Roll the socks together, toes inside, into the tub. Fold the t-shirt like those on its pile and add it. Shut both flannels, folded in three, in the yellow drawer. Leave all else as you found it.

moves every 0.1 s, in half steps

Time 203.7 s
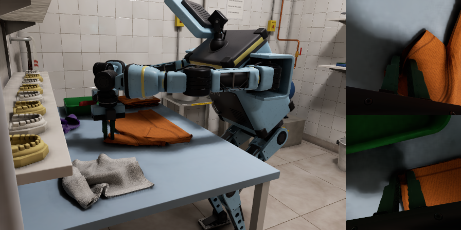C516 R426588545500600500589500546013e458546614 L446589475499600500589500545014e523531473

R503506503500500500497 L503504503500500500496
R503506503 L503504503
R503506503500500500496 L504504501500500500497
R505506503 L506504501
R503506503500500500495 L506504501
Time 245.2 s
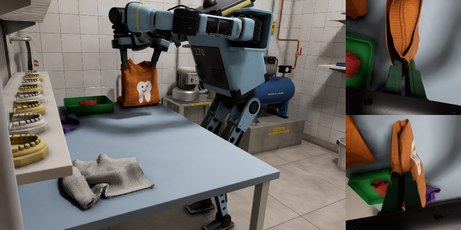C516 R479529566469594483545499411006e453501635 L449530549508600504545500411007e513481512

hold
hold
hold
hold
hold
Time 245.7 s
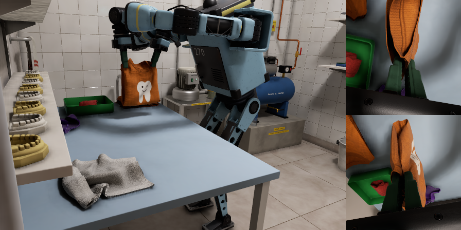C516 R479529566469594483545499411006e453501635 L449530549508600504545500411007e513481512

hold
B499498500
B498492500
B496485500
B494478500
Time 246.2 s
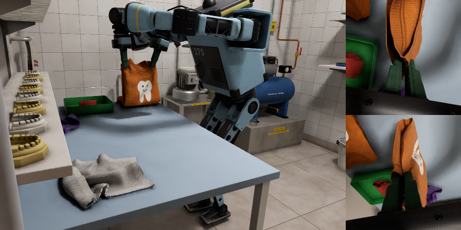C516 R478529569469594484545499411006e452501638 L448530553508600504545500411007e512481515

B492472500
B491468500
B490467501
B490467501
B491468500
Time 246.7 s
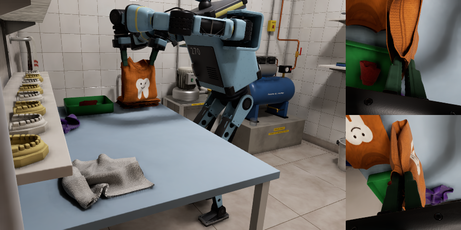C516 R475529588469594483545499411006e449501655 L445530571508600504545500411007e509481532

B492472500
R500500500 B494477500
B495482500
R501500496502500500500 B497489500
R500500498
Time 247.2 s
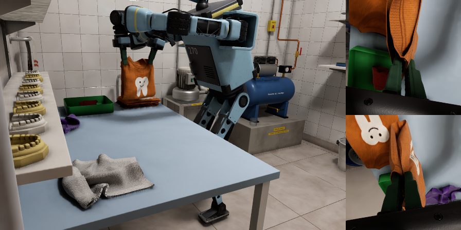C516 R473529598469594484546500411006e446501667 L442530581508600504545500411007e507481544

hold
hold
hold
hold
hold
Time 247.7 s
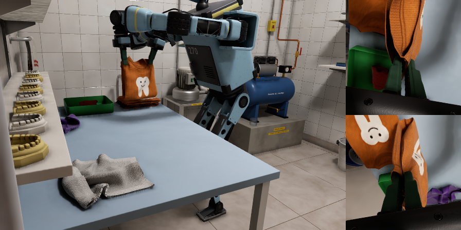C516 R473529598469594484546500411006e447501666 L443530581508600504545500411007e507481544

hold
hold
hold
hold
hold
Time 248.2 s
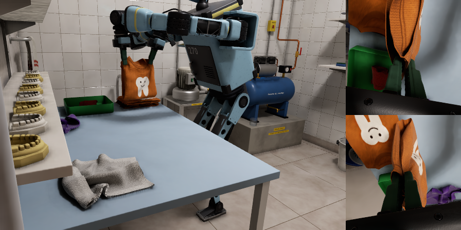C516 R473529598469594484546500411006e447501666 L443530581508600504545500411007e507481544

hold
hold
hold
hold
hold
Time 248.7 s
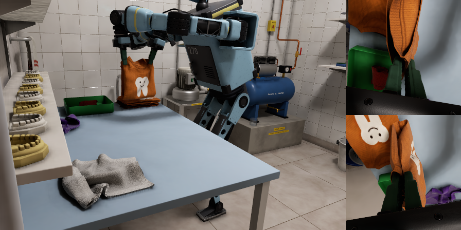C516 R473529598469594484546500411006e447501666 L443530581508600504545500411007e507481544

R498498510500490500500e490484518 L504498501500490500500
R494496519500478500500e480468537 L508496500500478500500
R493496523500474498500e478462544 L510496500500474500500
R493496523500474498500e480462545 L510498502500474500500
R493494523500474498500e482460545 L510496502502474500500
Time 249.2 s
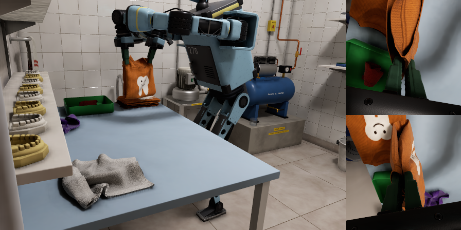C516 R471528603473594478562500422006e442494675 L445530581507600505562500422007e508481542

R493496521500476498500e485464544 L510496500502474500500
R495496522500476498500e489478541 L514494503500474500500
R497496524500476500500 L517496506500476500500
R495498523500476500500 L517498506500478500500
R495498522500478498500 L517498506500478500500
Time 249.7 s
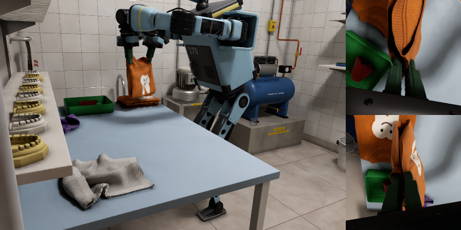C516 R470528609479594473578500438006e440489686 L449529582505600507578500437007e511481538

R495498522500478498500 L517496506500478500500
R497498524500478500500 L518498504500476500500
R497498524500478500500 L519500506500476500500
R497498522500476500500 L523500509500478500500
R498500520500476500500 L522500511500478500500
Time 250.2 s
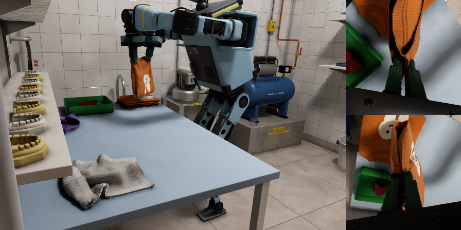C516 R469527615485594469590500456006e439490696 L454528584503600508590500456007e514481534

R498500520500478500500 L522500511500478500500
R497500522500478498500 L523500509500476498500
R497500522500478498500 L523500509502476498500
R498500520500478500500 L524500513502478500500
R500500520500478500500 L525500516500478500500
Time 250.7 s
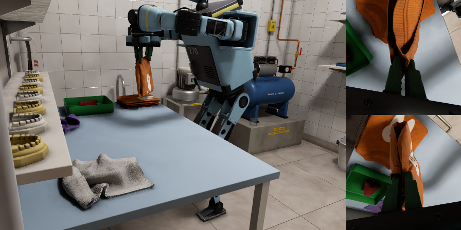C516 R469527620492594467597500476006e439491706 L460528587502600509597500476007e516481531

R500500520500476500500 L526500514500478500500
R500500518500476500500 L526500514500478500500
R500500518500478500500 L525500516500478500500
R500500518500478500500 L527500516500476500500
R500500518500478498500 L527500516500476500500
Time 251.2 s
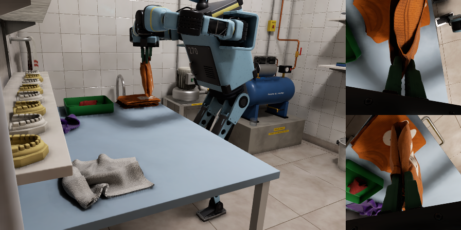C516 R469527625499594466600500497006e440492714 L468528591500600509600500497007e518481529

R500500518500478498500 L529500518500478498500
R501500516500476500500 L528500520500478498500
R501500516500476500500 L528500520500478500500
R503500517500478500500 L529500518500478500500
R503500517500478500500 L529500518500478500500
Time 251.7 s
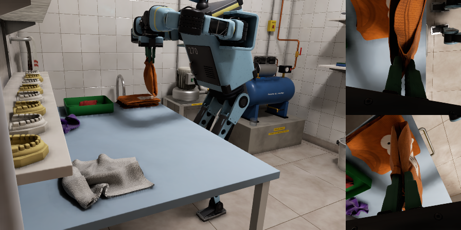C516 R469527630506594467598500518006e442493720 L475528596498600509598500518007e519480528

R503500517500478500500 L528500520500476500500e502488498
R503500515500478498500 L528500522500476500500
R503500515500478500500 L529498525500478500500
R503500515500476500500 L529500525500478500500
R505498515500476500500 L529500525500478500500
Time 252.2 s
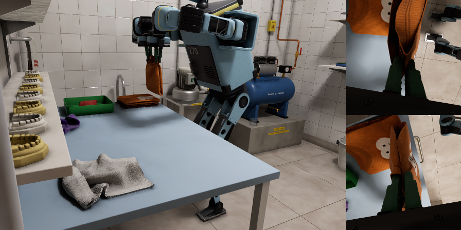C516 R470527634513594469592500539006e443494724 L483528602496600508592500539007e519478528

R505498513500480500500 L528500522500478500500
R502500509500488500500 L517500514
L507500506500496498500
R500500500
hold
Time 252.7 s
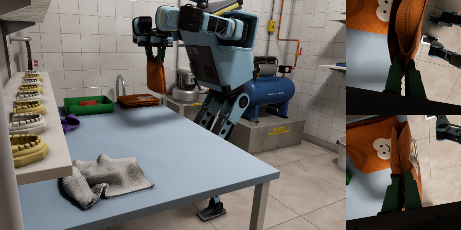C516 R470527636515594470589500546006e444494726 L486528605496600508589500546007e518477530

hold
R500500500500498500500
hold
hold
hold
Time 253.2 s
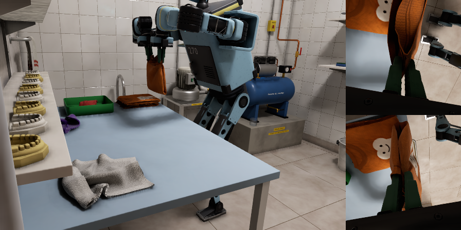C516 R470527636516594470589500546006e444494726 L486528605496600508589500546007e518477530

hold
hold
hold
hold
R503516505501500496500 L501516504502498498500
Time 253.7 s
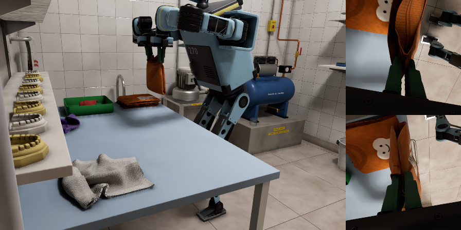C516 R470527636516594470589500546006e444494726 L486528605496600508589500546007e518477530

R506532511504500493500 L504532511503498495500
R505538515504500491500 L507538514504500491500
R501536513504500491500 L503536513504500491500
R491536502506500489500 L489536502506500489500
R478534489507500485500 L478536489509500486500
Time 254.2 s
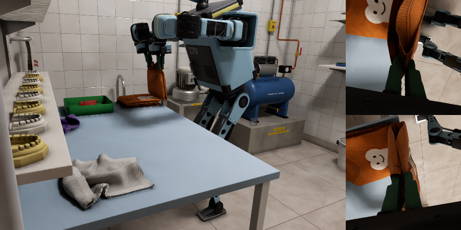C516 R470537638525593474588489546006e445499728 L486538607505599513588489546007e516484531

R469534483510500484500 L471534482510500484500
R469534483510500484500 L469534483507500485500
R470532485506500489500 L468532485506500489500
R470530485504500493500 L468530485504500491500
R469530483503500495500 L469528483504500493500
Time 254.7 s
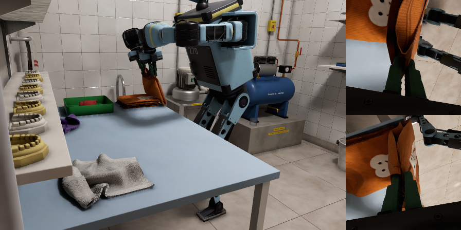C516 R462546634536591480586476545006e444504722 L477547603517597518586476545007e516492532

R469530483503500495500e496506481 L469530483503500495500
R469528483501500494500 L469530483503500495500
R468528485501502494500 L470528485503500495500
R470530485503502495500 L470530485503500495500
R469530483503500495500 L469530483503500497500
